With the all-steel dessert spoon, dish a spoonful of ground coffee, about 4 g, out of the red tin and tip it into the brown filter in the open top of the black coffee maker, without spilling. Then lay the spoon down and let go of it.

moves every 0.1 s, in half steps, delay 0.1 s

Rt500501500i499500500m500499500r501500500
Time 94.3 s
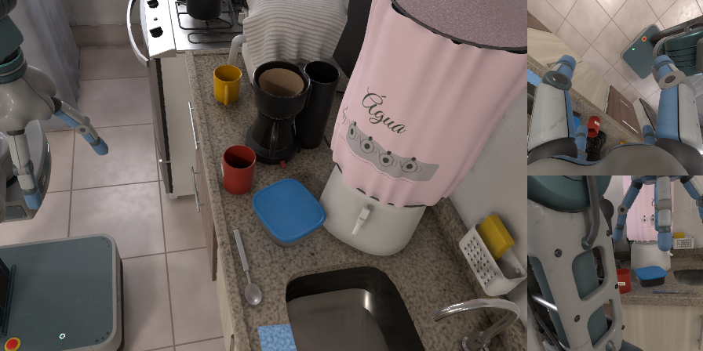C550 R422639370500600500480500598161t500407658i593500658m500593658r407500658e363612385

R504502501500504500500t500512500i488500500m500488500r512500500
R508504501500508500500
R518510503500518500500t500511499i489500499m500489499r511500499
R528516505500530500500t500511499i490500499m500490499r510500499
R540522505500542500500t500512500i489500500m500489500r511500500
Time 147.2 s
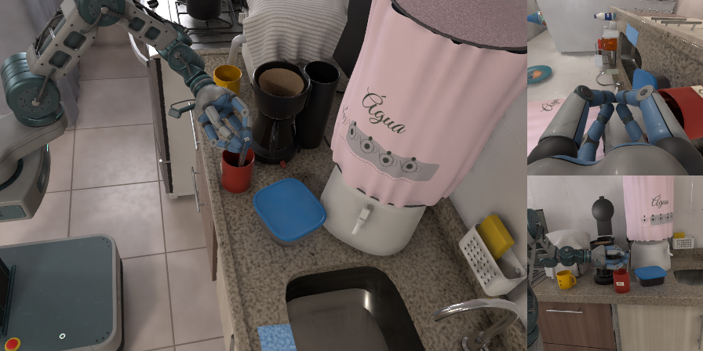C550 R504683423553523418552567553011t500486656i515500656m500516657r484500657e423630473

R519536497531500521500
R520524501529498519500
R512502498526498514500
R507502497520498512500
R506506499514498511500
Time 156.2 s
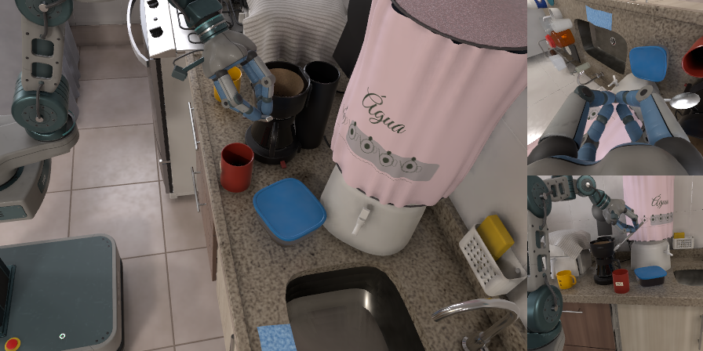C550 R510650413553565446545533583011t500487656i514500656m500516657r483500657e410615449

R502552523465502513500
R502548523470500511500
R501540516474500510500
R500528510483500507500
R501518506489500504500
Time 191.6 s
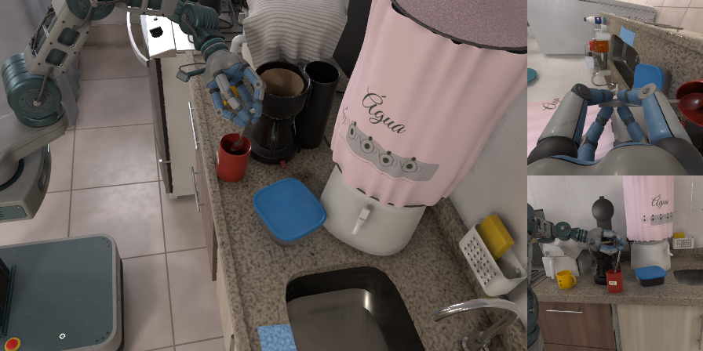C550 R506669431548528417550568553017t500482656i518500656m500518656r482500656e419629476

R484540526476500486500t499521488i466501476m495462471r541501466e507552554
R486536524480500487500t499521488i466501476m495462471r541501466e499564553
R487534520482500489500t499521488i466501476m495462471r541501466e486584548
R488532512481500491500t499521488i466501476m495462471r541501465e475606538
R492528509483500491500t499521488i466501476m495462471r541501465e468620523
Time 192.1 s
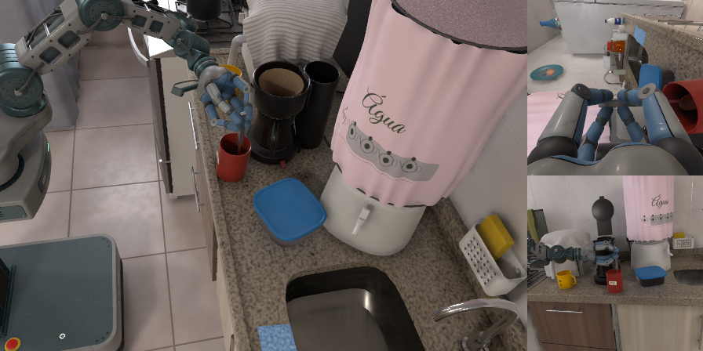C550 R502678436550506414558571539017t500482656i518500656m500518656r482500656e417648488

R494524501487500492500t499521488i466501476m495462471r541501466e466622509
R499520492491500494500t499521488i466501476m495462471r541501466e480588499
R505510485495500495500t499521488i466501476m495462471r541501466
R510504477t499521488i466501476m495462471r541501466
R512506474498500500500t499521488i466501476m495462472r541501466
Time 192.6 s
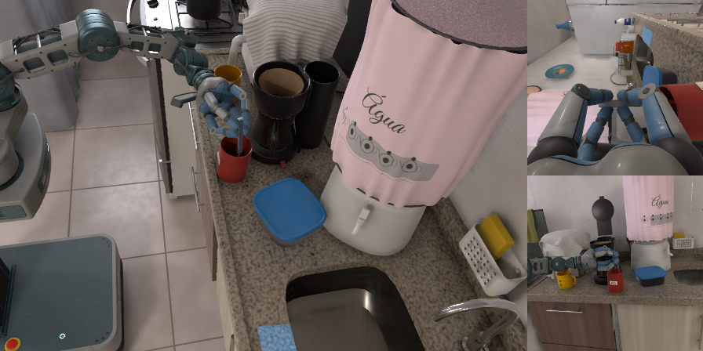C550 R503682434550498413562570534017t500482656i518500656m500518656r482500656e414665488

R512502476t499521488i466501476m495462472r541501466
R510502477t499521488i466501476m495462472r541501466
R512500476t499521488i466501476m495462472r541501466
R510500477502500500500t499521488i466501476m495462472r541501466
R507500483504500503500t499521488i466501476m495462472r541501466
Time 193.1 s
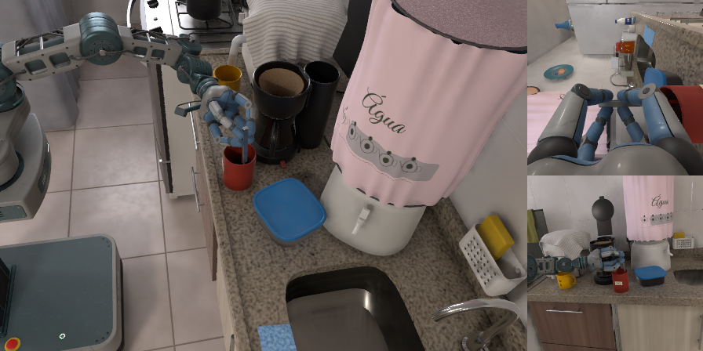C550 R506683427550498413562571534017t500482656i518500656m500518656r482500656e416665485

R506498491505500505500t499521488i466501476m495462472r541501466
R505496493509500506500t499521488i466501476m495462472r541501466
R505498493511500506500t499521488i466501476m495462472r541501466
Rt499521488i466501476m495462472r541501466
R500500498t499521488i466501476m495462472r541501466
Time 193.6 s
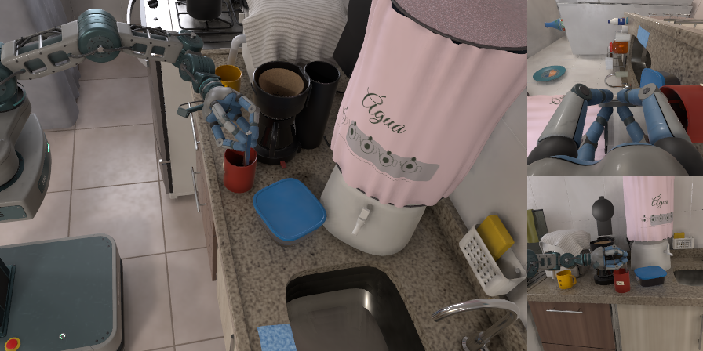C550 R507682425550506413559571539017t500482656i518500656m500518656r482500656e416661483

Rt499521488i466501476m495462472r541501466
Rt499521488i466501476m495462472r541501466
Rt499521488i466501476m495462472r541501466
Rt499521488i466501476m495462472r541501466
Rt499521488i466501476m495462472r541501466
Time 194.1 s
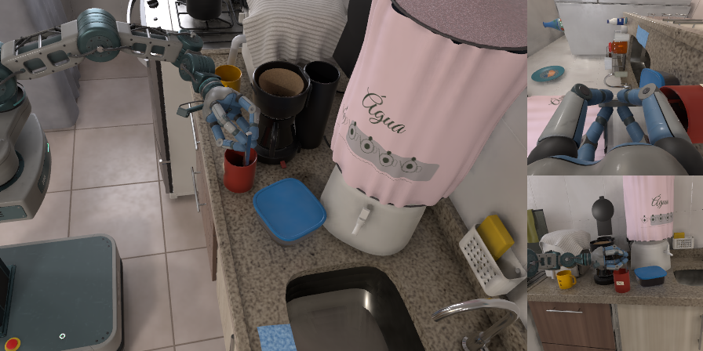C550 R507683425550506414559571539017t500482656i518500656m500518656r482500656e416661483

Rt499521488i466501476m495462472r541501466
Rt499521488i466501476m495462472r541501466
Rt499521488i466501476m495462472r541501466
Rt499521488i466501476m495462472r541501466
Rt499521488i466501476m495462472r541501466
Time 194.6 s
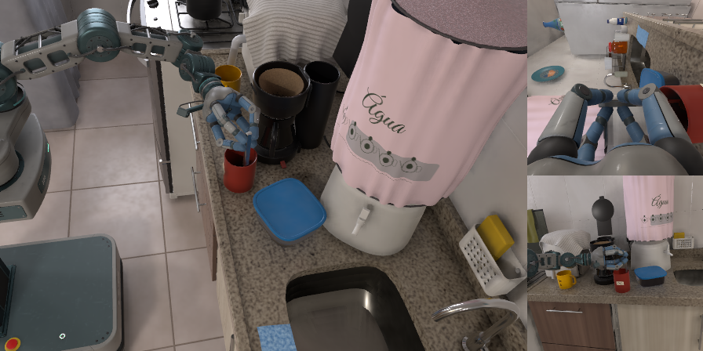C550 R507683425550506414559571539017t500482656i518500656m500518656r482500656e416661483

Rt499521488i466501476m495462472r541501466
Rt499521488i466501476m495462472r541501466
Rt499521488i466501476m495463472r541501466
Rt499521488i466501476m495463472r541501466
Rt499521488i466501476m495463472r541501466
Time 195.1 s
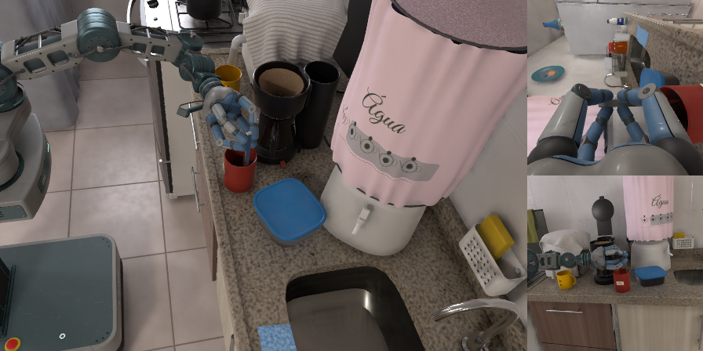C550 R507683425550506414559571539017t500482656i518500656m500518656r482500656e416661483

Rt499521488i466501476m495463472r541501466
Rt499521488i466501476m495463472r541501466
Rt499521488i466501476m495463472r541501466
Rt499521488i466501476m495463472r541501466
Rt499521488i466501476m495463472r541501466
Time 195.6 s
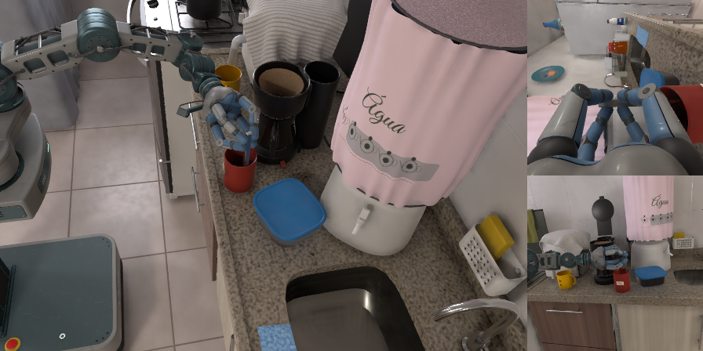C550 R507683425550506414559571539017t500482656i518500656m500518656r482500656e416661483

Rt499521488i466501476m495463472r541501466
Rt499521488i466501476m495463472r541501466
Rt499521488i466501476m495463472r541501466
Rt499521488i466501476m495463472r541501466
Rt499521488i466501476m495463472r541501466
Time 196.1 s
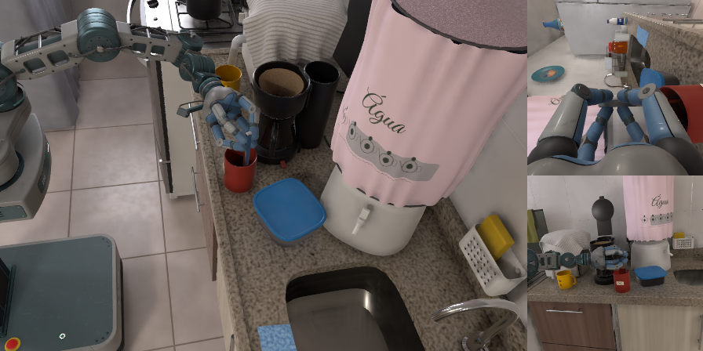C550 R507683425550506414559571539017t500482656i518500656m500518656r482500656e416661483

Rt499521488i466501476m495463472r541501466
Rt499521488i466501476m495463472r541501466
Rt499521488i466501476m495463472r541501466
Rt499521488i466501476m495463472r541501466
Rt499521488i466501476m495463472r541501466
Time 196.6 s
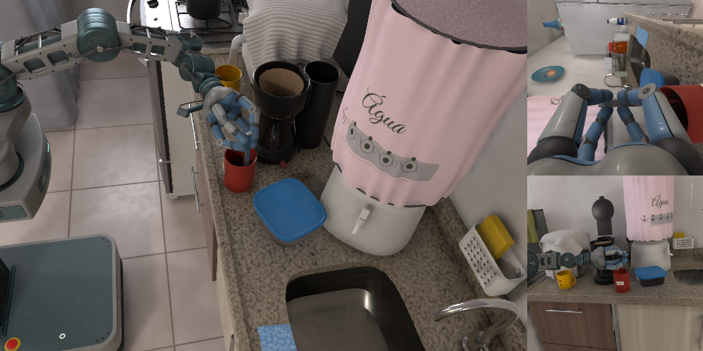C550 R507683425550506414559571539017t500482656i518500656m500518656r482500656e416661483

Rt499521488i466501476m495463472r541501466
Rt499521488i466501476m495463472r541501466
Rt499521488i466501476m495463472r541501466
Rt499521488i466501476m495463472
Rt499521488i466501476m495463472
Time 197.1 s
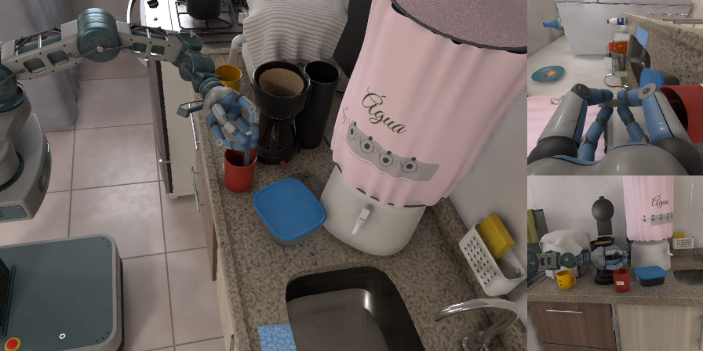C550 R507683425550506414559571539017t500482656i518500656m500518656r482500656e416661483

Rt499521488i466501476m495463472
Rt499521488i466501476m495463472
Rt499521488i466501476m495463472
Rt499521488i466501476m495463472
Rt499521488i466501476m495463472
Rt499521488i466501476m495463472
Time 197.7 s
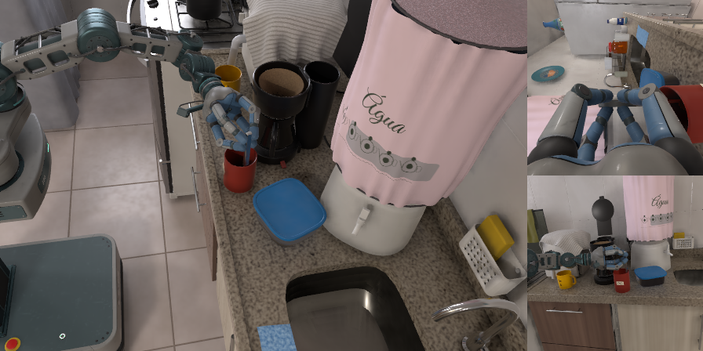C550 R507683425550506414559571539017t500482656i518500656m500518656r482500656e416661483

Rt499521488i466501476m495463472
Rt499521488i466501476m495463472
Rt499521488i466501476m495463472
Rt499521488i466501476m495463472
Rt499521488i466501476m495463472
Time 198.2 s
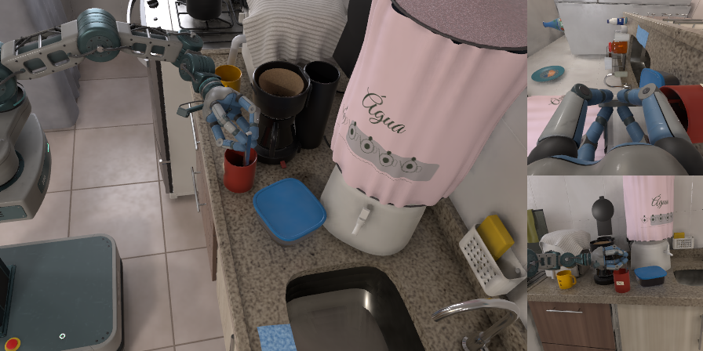C550 R507683425550506414559571539017t500482656i518500656m500518656r482500656e416661483

Rt499521488i466501476m495463472
Rt499521488i466501476m495463472
Rt499521488m495463472
Rt499521488m495463472
Rt499521488m495463472
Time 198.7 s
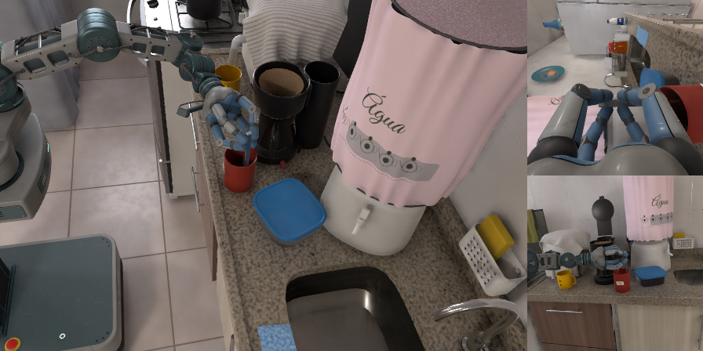C550 R507683425550506414559571539017t500482656i518500656m500518656r482500656e416661483

Rt499521488m495463472
Rt499521488m495463472
Rt499521488m495463472
Rt499521488m495463472
Rt499521488m495463472
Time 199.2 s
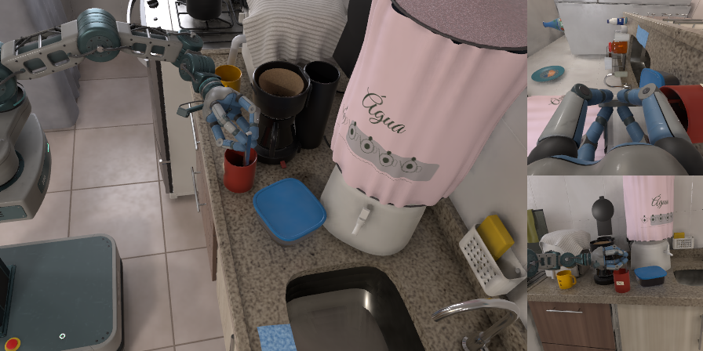C550 R507683425550506414559571539017t500482656i518500656m500518656r482500656e416661483

Rt499521488m495463472
Rt499521488m495463472
Rt499521488m495463472
Rt499521488m495463472
Rt499521488m495463472
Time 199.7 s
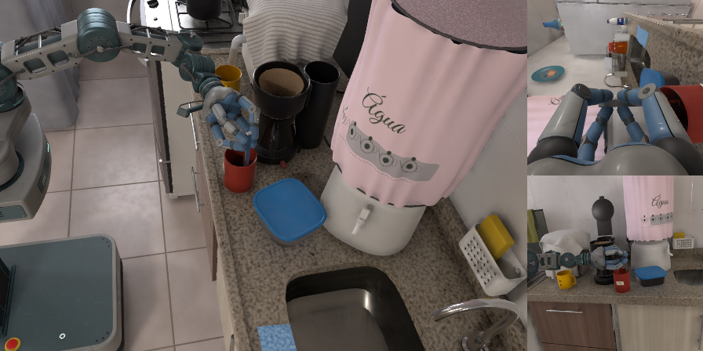C550 R507683425550506414559571539017t500482656i518500656m500518656r482500656e416661483

Rt499521488m495463472
Rt499521488m495463472
Rt499521488m495463472
Rt499521488m495463472
Rt499521488m495463472
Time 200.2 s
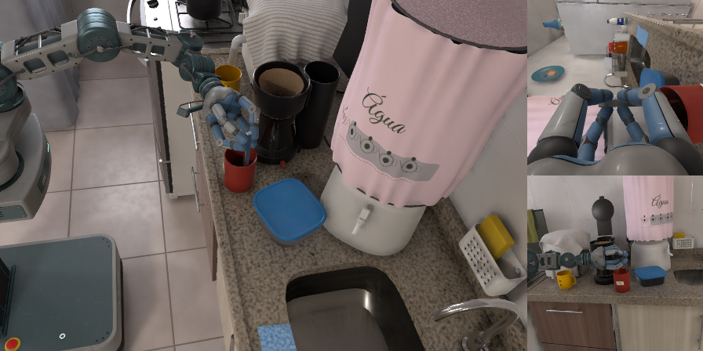C550 R507683425550506414559571539017t500482656i518500656m500518656r482500656e416661483

Rt499521488m495463472
Rt499521488m495463472
Rt499521488m495463473
Rt499521488m495463473
Rt499521488m495463472
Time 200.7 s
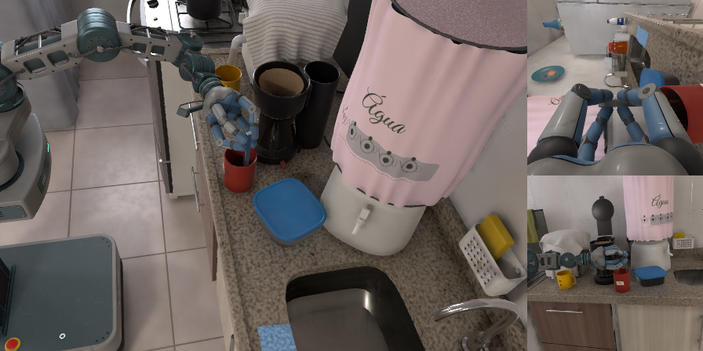C550 R507683425550506414559571539017t500482656i518500656m500518656r482500656e416661483

Rt499521488m495463472
Rt499521488m495463473
Rt499521488m495463473
Rt499521488m495463473
Rt499521488m495463473
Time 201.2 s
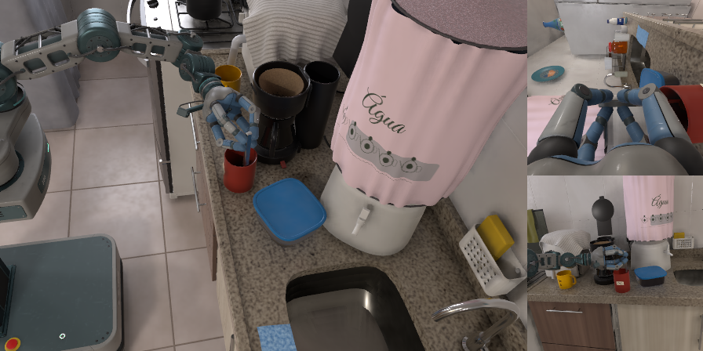C550 R507683425550506414559571539017t500482656i518500656m500518656r482500656e416661483

Rt499521488m495463473
Rt499521488m495463473
Rt499521488m495463473
Rt499521488m495463473
Rt499521488m495463473
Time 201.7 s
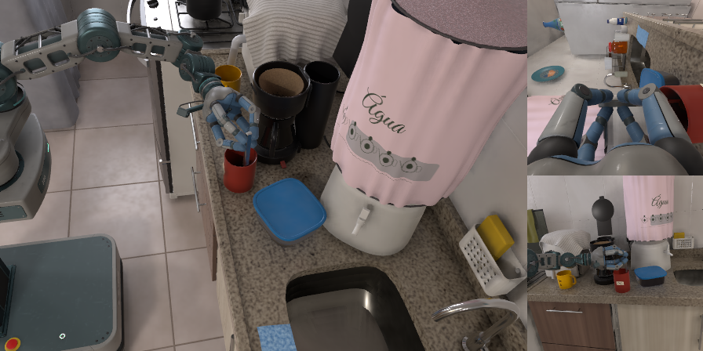C550 R507683425550506414559571539017t500482656i518500656m500518656r482500656e416661483

Rt499521488m495463473
Rt499521488m495463473
Rt499521488m495463473
Rt499521488m494463473
Rt498521488m494463473
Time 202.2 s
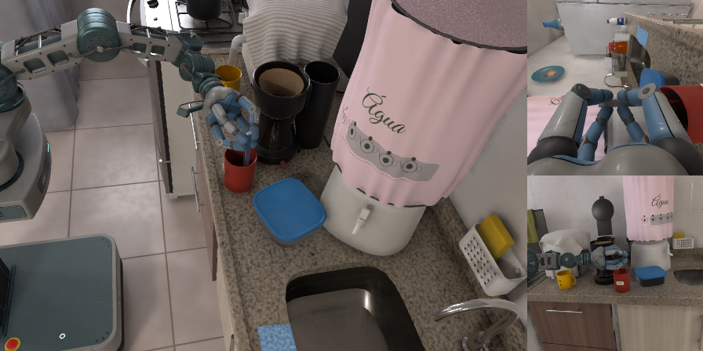C550 R507683425550506414559571539017t500482656i518500656m500518656r482500656e416661483

Rt498521488m494463473
Rt498521488m494463473
R502500498504500503500t498521488m494463473
R507504497509500506500t498521488m494463473
R509504493515500509500t498521488m494463473
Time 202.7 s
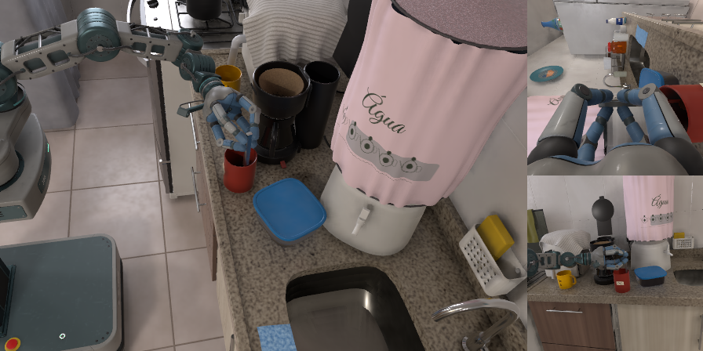C550 R507683425550509414558571541017t500482656i518500656m500518656r482500656e416660483

R508504491514500511500t498521488m494463473
R506504489516500511500t498521488m494463473
R508502487520500513500t498521488m494463473
R509502485524500514500t498521488m494463473e503476482
R509504485526500514500t498521488m494463473
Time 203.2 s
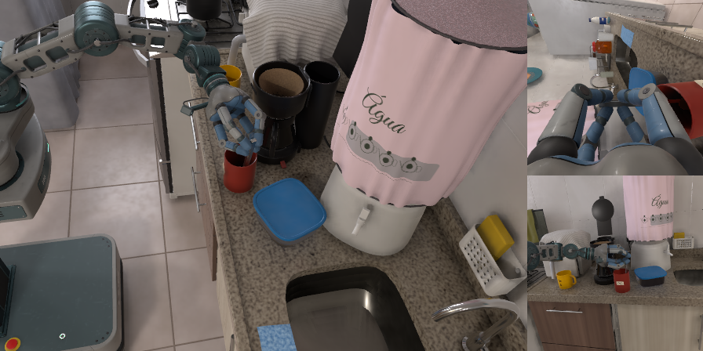C550 R509685422548529417550569552017t500482656i518500656m500518656r482500656e417654479

R506506487526500514500t498521488m494463473
R506510489526500516500t498521488m494463473
R508510491524498516500t498521488m494463473
R505510493522498514500t498521488m494463473
R503508494517500509500t498521488m494463473
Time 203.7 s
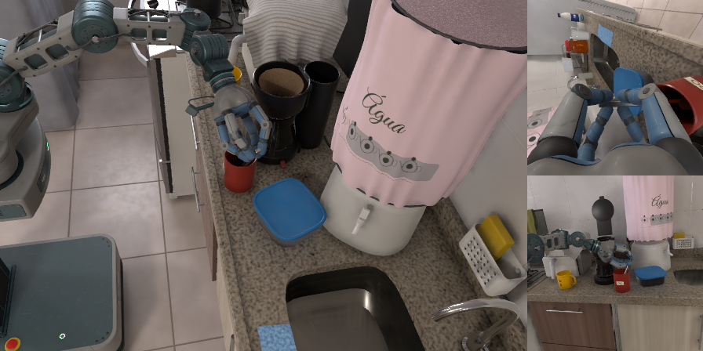C550 R511688420542553426541561568017t500482656i518500656m500518656r482500656e420648474

R500506498513500506500t498521488m494463473
R502500498511500506500t498521488m494463473
R503494492511500508500t498521488m494463473
R509490485513500508500t498521488m494463473
R512486480517500509500t498521488m494463473
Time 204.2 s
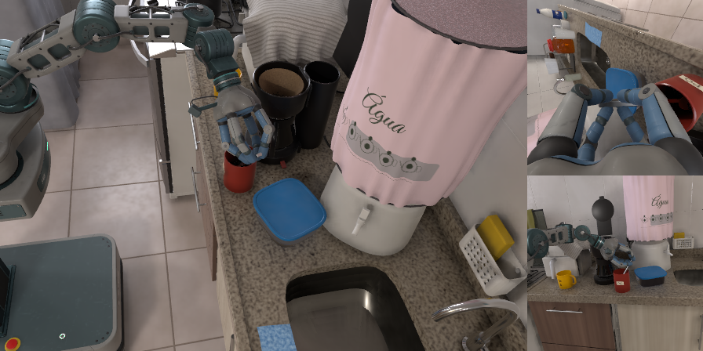C550 R512687418538563433537556574017t500482656i518500656m500518656r482500656e422645471

R514486478518500511500t498521488m494463473e534490469
R514490476520500512500t498521488m494463473e536492465
R514494476520500512500t498521488m494463473
R512494476520500512500t498521488m494463473
R514498476522500514500t498521488m494463473
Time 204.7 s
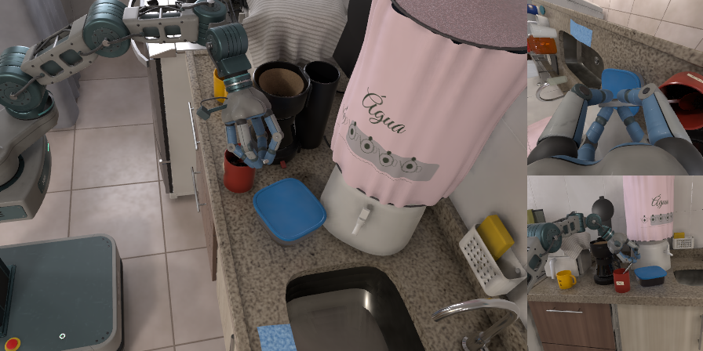C550 R515686413532576443533547582017t500482656i518500656m500518656r482500656e431642462

R516504476524500516500t498521488m494463473
R516506476524498514500t498521488m494463473
R514510478526498514500t498521488m494463473
R509512481526500512500t498521488m494463473
R510512479525500510500t498521488m494463473
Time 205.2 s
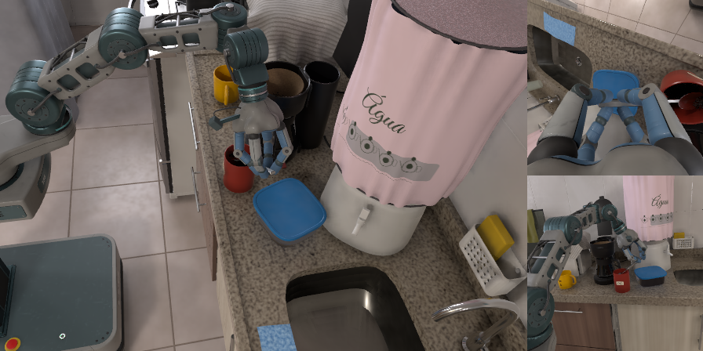C550 R518688408521590461527533590017t500482656i518500656m500518656r482500656e443639447

R507512481525500510500t498521488m494463473
R507512485527498511500t498521488m494463473
R509514481527498511500t498521488m494463473e509492420
R508514487525498508500t498521488m494463473e504492426
R506512489523500508500t498521488m494463473e506502438
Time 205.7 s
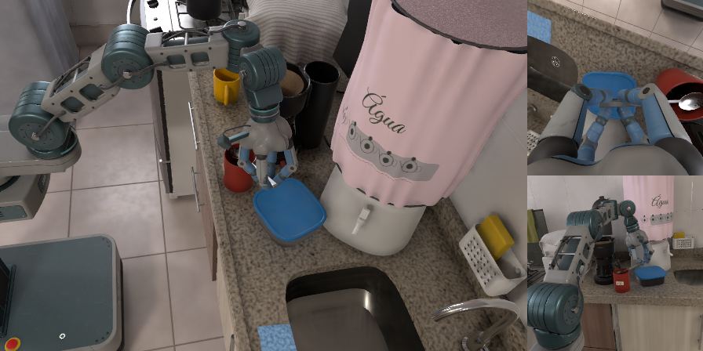C550 R520692404513597481524515596017t500482656i518500656m500518656r482500656e447636429

R508512489523500508500t498521488m494463473e514516452
R512510490521498508500t498521488m494463473e521526459
R512512488519498507500t498521488m494463473e525534462
R512502486513498504500t498521488m494463473e518528466
R510492488508500501500t498521488m494463473e507514473
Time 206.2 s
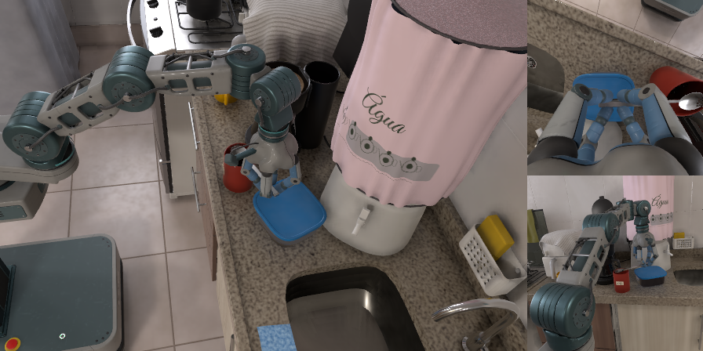C550 R522695402506600498523501597017t500482656i518500656m500518656r482500656e451641418

R508484489504500499500t498521488m494463473e498500477
R508480491t498521488m494463473e492492476
R505484493t498521488m494463473e493492481
Rt498521488m494463473
Rt498521488m494463473
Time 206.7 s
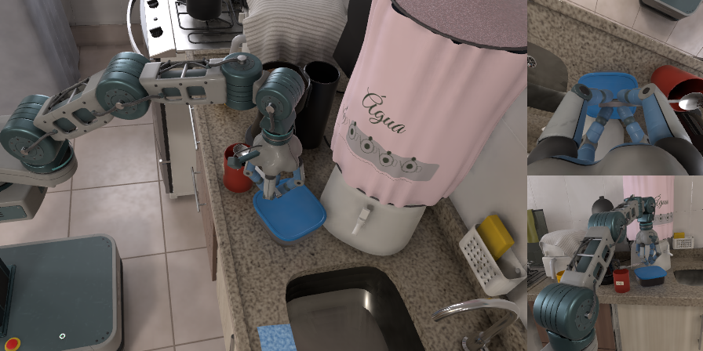C550 R523692400507600499523499597017t500482656i518500656m500518656r482500656e449640414

Rt498521488m494463473
Rt498521488m494463473
Rt498521488m494463473
Rt498521488m494463473
R500498500500502500500t498521488m494463473
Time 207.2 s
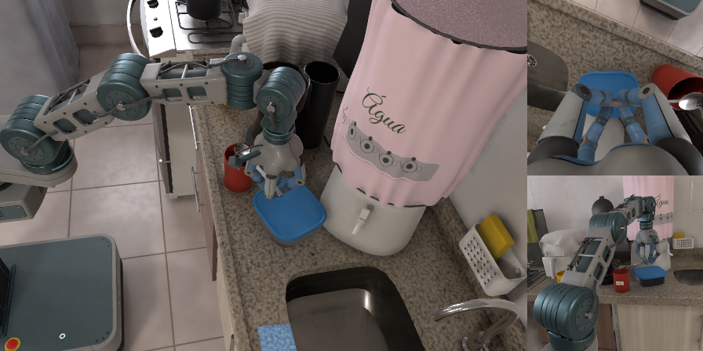C550 R523692400507600499523499597017t500482656i518500656m500518656r482500656e449640414

R496492497500504500500t498521488m494463473
R489482494500508498500t498521488m494463473
R480468488500516498500t498521488m494463473
R472454485502524498500t498521488m494463473
R464442482502530498500t498521488m494463473
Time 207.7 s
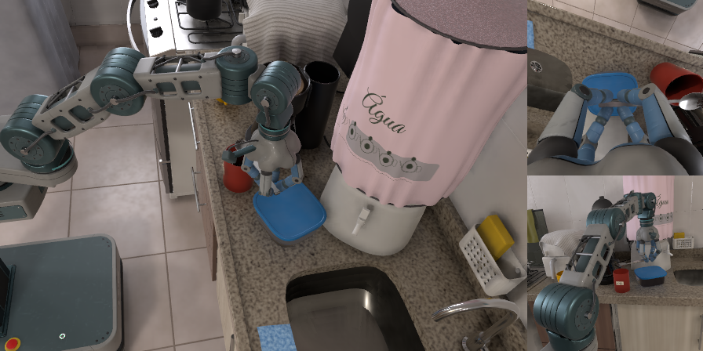C550 R519685398508600499534498594017t500482656i518500656m500518656r482500656e445635413

R460436485502534498500t498521488m494463473
R457434491502538500500t498521488m494463473
R460434499504538501500t498521488m494463473
R464440506504538501500t498521488m494463473
R467446517504536501500t498521488m494463473
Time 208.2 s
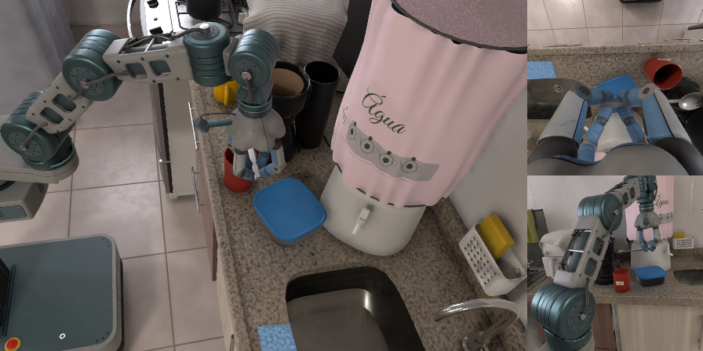C550 R509669396509600499563495578017t500482656i518500656m500518656r482500656e437627413

R471454526504536501500t498521488m494463473
R476462535504536501500t498521488m494463473
R483472544504534501500t498521488m494463473
R488480551504532501500t498521488m494463473
R495488556504528501500t498521488m494463473
